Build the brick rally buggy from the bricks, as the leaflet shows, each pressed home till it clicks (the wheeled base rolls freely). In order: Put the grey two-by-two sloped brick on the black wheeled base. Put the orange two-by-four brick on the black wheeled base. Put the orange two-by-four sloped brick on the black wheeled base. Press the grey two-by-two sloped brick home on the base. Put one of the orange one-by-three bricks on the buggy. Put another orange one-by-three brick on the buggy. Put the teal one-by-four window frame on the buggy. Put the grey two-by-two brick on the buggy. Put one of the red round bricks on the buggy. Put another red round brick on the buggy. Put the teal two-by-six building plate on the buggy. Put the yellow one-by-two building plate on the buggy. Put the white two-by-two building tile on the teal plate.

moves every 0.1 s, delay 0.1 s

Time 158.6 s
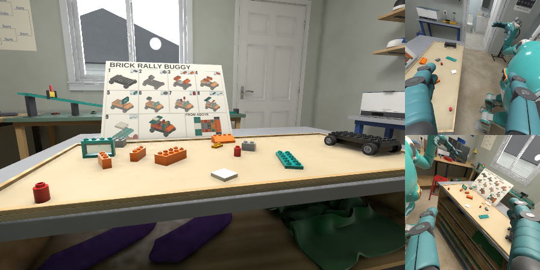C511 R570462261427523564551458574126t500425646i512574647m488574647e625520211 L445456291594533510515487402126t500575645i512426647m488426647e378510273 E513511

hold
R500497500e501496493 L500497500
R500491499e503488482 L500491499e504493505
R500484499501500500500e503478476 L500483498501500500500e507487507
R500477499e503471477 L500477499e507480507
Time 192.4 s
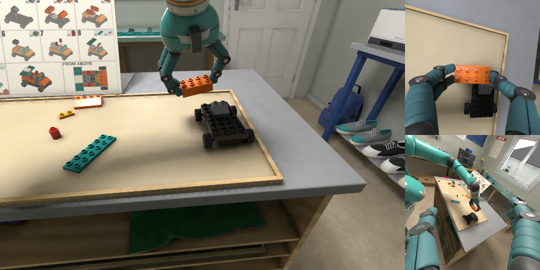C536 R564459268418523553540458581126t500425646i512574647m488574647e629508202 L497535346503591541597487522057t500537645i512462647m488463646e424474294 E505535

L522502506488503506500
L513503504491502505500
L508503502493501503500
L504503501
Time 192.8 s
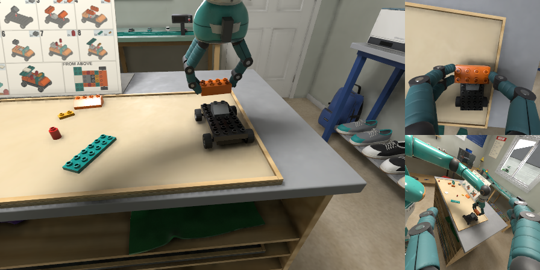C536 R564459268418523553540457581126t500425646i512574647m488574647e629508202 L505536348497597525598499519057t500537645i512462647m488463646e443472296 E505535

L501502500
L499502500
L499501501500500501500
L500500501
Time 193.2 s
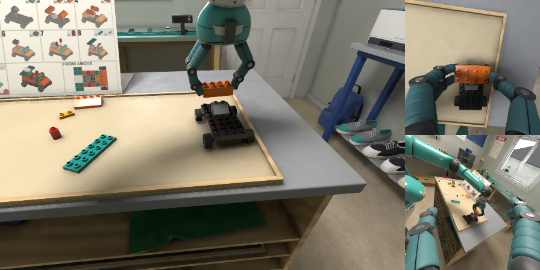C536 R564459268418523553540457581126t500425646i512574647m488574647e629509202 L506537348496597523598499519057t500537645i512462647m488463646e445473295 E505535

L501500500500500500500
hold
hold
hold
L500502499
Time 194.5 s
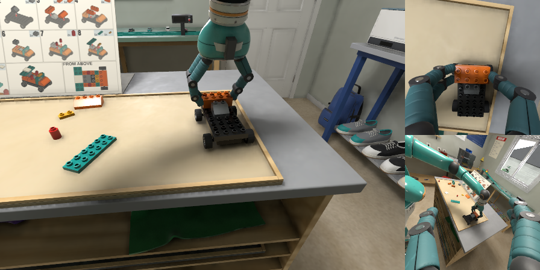C536 R564459268418523553540457581126t500425646i512574647m488574647e629509202 L506543347495597523598501520057t500537645i512462647m488463646e447476295 E505535

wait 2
L500501501
L500502501
L501502500
L501501500
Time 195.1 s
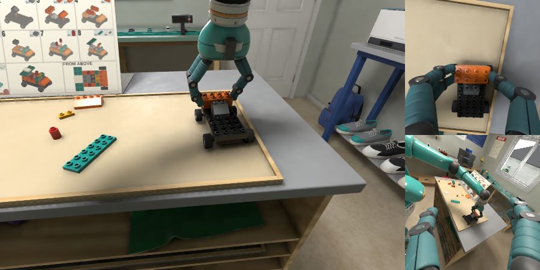C536 R564459268418523553540457581126t500425646i512574647m488574647e629509202 L506543347495597523598501520057t500537645i512462647m488463646e447476295 E505535

L500501500
L499501500
hold
L500501500
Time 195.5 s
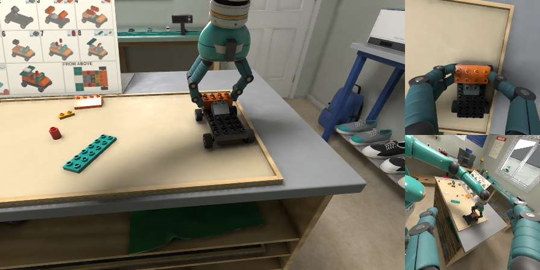C536 R564459268418523553540457581126t500425646i512574647m488574647e629509202 L506544347495597523598501520057t500537645i512462647m488463646e447476295 E505535

hold
hold
hold
hold
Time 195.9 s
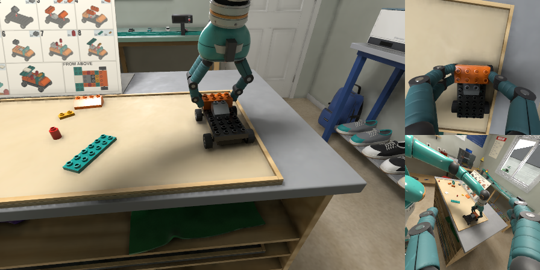C536 R564459268418523553540458581126t500425646i512574647m488574647e629509202 L506544347495597523598501520057t500537645i512462647m488463646e447476295 E505535

L500503500
L500506500
L500508500
L500511500
L500513499
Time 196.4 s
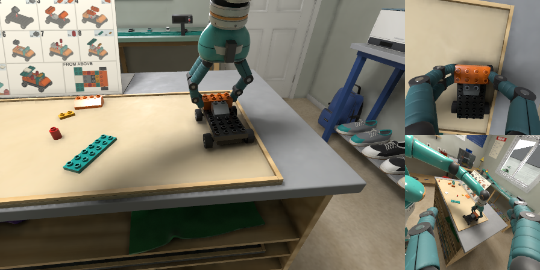C535 R564459268418523553540457581126t500425646i512574647m488574647e629509202 L506544347495597523598500520057t500537645i512462647m488462646e447477295 E505535

L500514499
L500514499
L500513499
hold
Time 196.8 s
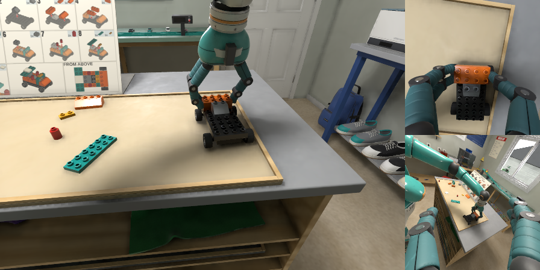C535 R564460268418523553540458581126t500425646i512574647m488574647e629509202 L506545348495597524598500520057t500536645i512462646m488462646e447477295 E505535

hold
hold
hold
L500507499
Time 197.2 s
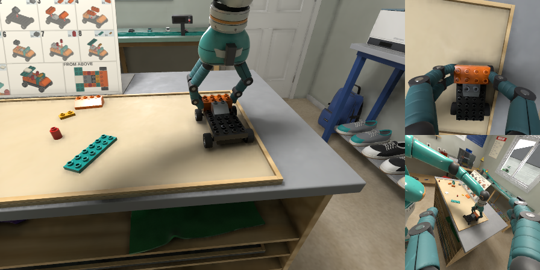C535 R564460268418523553540458581126t500425646i512574647m488574647e629509202 L506545348495597524598500520057t500536644i512462646m488462646e448477295 E505535

L500502499t500478495i500518497m500518497
Lt500492499i500506500m500506500
L500502500500500499500t500501500i500499500m500499500
Lt500502500i500498500m500498500
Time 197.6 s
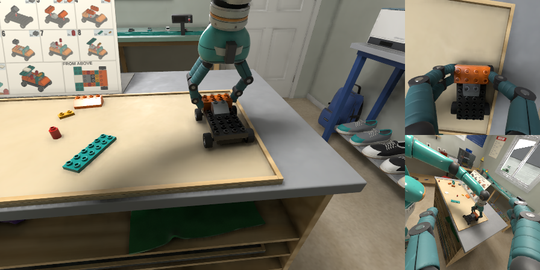C536 R564459268418523553540458581126t500425646i512574647m488574647e629508202 L506544347495597523598501520058t500537645i512461647m488462646e447477295 E505535

Lt500503500i500497500m500497500
Lt500504500i500496500m500497500
Lt500506500i500496500m500496500
Li500498500m500498500
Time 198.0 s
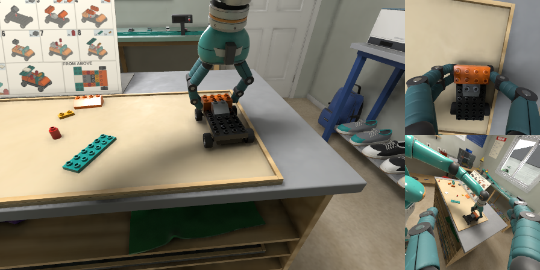C536 R564459268418523553540457581126t500425646i512574647m488574647e629508202 L506545347495597523598500520065t500540645i512458647m488459646e447477295 E505535

Lt500503501
hold
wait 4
L500502500
hold
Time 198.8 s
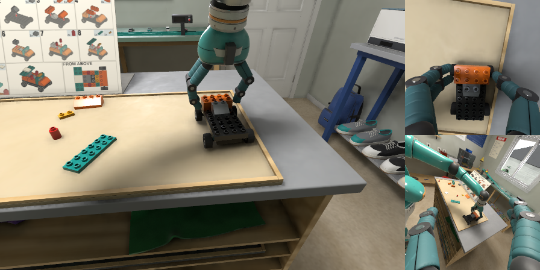C536 R564459268418523553540457581126t500425646i512574647m488574647e629508202 L506545347495597523598500520072t500545646i512456647m488457646e447477295 E505535

hold
hold
L497495500502500499500
L493489500506500497500
L483489502515501493500
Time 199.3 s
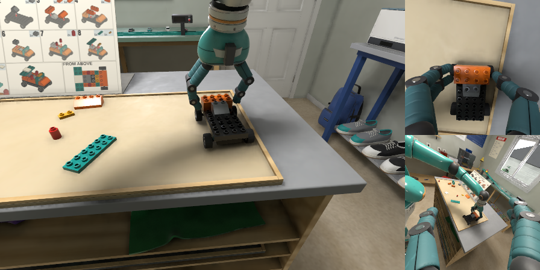C536 R564459268418523553540457581126t500425646i512574647m488574647e629509202 L506544347496597524598499520072t500545646i512456647m488457646e445477295 E505535

L474494504522501490500t500501500i500499500m500499500
L463496505525501490500t500503500i500497500m500496500
L454497507526501492500
L445498509521500496500
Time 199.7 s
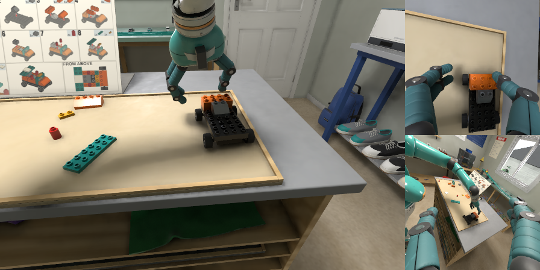C536 R564459268418523553540457581126t500425646i512574647m488574647e629509202 L495541349507586551597483516073t500546646i512455647m488456646e423476294 E505535

L441499511512499501500
L439500513505498504500
L438501513501497506500
L438501514499497507500
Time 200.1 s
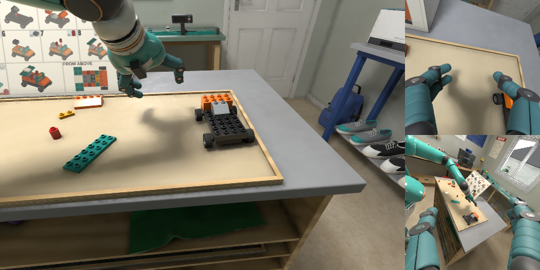C536 R564459268418523553540457581126t500425646i512574647m488574647e629509202 L470540354506573568597479513077t500548646i512454647m488453646e401476286 E505535

L438502514496497507500e475483486
L439503514489498506500e483479490
L444503514480498505500
L454503513475498504500
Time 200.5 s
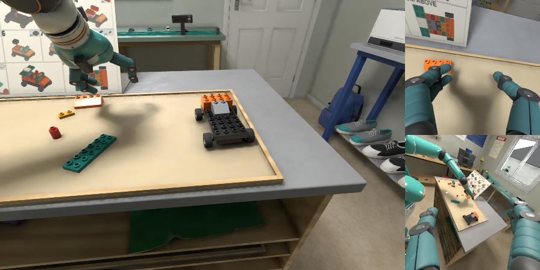C536 R564459268418523553540458581126t500425646i512574647m488574647e629508202 L442540360497578562598490518077t500548646i512453647m488453646e390469279 E505535

L467505510473498502500
L479506506477499500500
L489508503484500499500
L494509501491500499500
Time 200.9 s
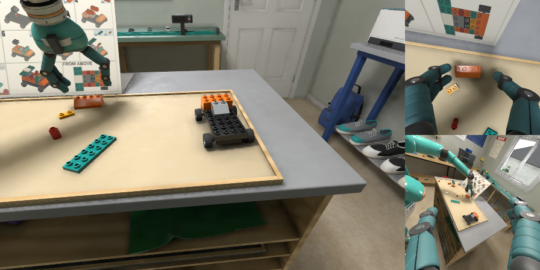C536 R564459268418523553540458581126t500425646i512574647m488574647e629509202 L427542363494595531598499522077t500548646i512453647m488453646e395466283 E505535

L497507500
hold
L500501500
hold
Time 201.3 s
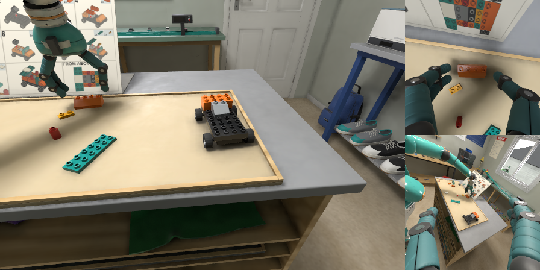C536 R564459268418523553540457581126t500425646i512574647m488574647e629509202 L425545363495597524598500522077t500548646i512453647m488453646e398468285 E505535

hold
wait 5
L500505500
L499512501500499501500
L499515501
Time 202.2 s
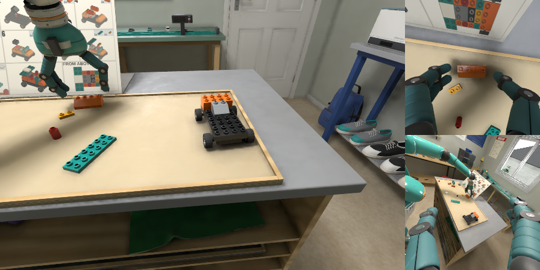C536 R564459268418523553540457581126t500425646i512574647m488574647e629509202 L425547364495597524597500522077t500548646i512453647m488453646e399470285 E505535

L500513500500499500500
L500509500
L500506500
L500503500
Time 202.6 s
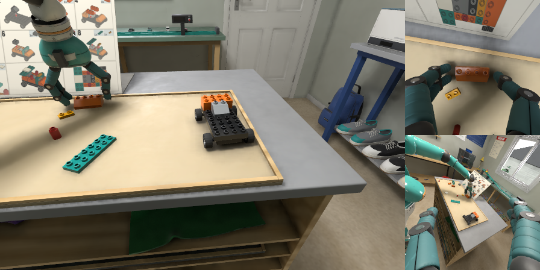C536 R564459268418523553540458581126t500425646i512574647m488574647e629509202 L425551364494597524597500524077t500548646i512453647m488453646e400472285 E505535

hold
Lt500495500i500504500m500505500
Li500505500m500506500
Li500505500
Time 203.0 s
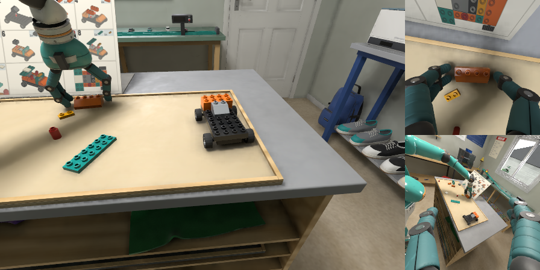C536 R564459268418523553540457581126t500425646i512574647m488574647e629509202 L425552364494597524597500524076t500547646i512454647m488454646e400472285 E505535

Lt500496500i500505500m500505500
Lt500496500i500505500m500505500
Lt500496500i500505500m500505500
Lt500495500i500505500m500505500
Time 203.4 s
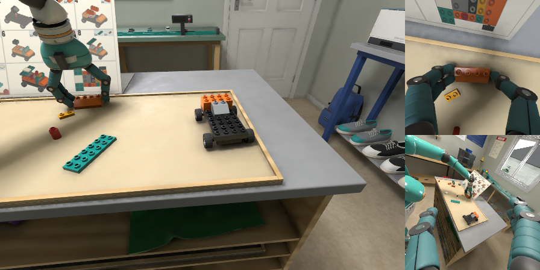C536 R564459268418523553540457581126t500425646i512574647m488574647e629509202 L425552364494597524597500523064t500541646i512460647m488460646e400472285 E505535

Lt500500499i500505500m500500501
Lt500490498i500507499m500507499
Lt500478495i500515497m500516497
Lt500469492i500522495m500522495
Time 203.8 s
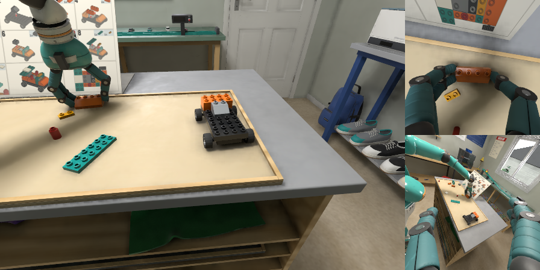C536 R564459268418523553540457581126t500425646i512574647m488574647e629509202 L425552364494597524597500523060t500539645i512463647m488463646e400472285 E505535

hold
Lt500470492i500523495m500523495
Li500524495
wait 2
L500497500
L501492500
L503482498503500500500
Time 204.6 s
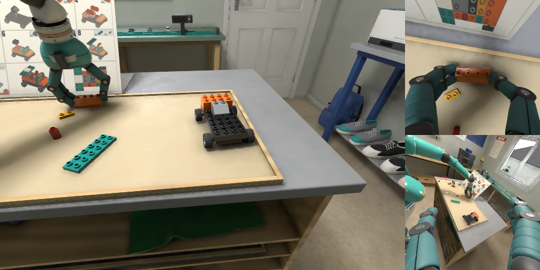C536 R564459268418523553540458581126t500425646i512574647m488574647e629509202 L425551364494597524597500523057t500538645i512463646m488463646e400472285 E505535

L507475496507500501500
L514476492512500501500
L523482488517501500500
L531488483519501499500
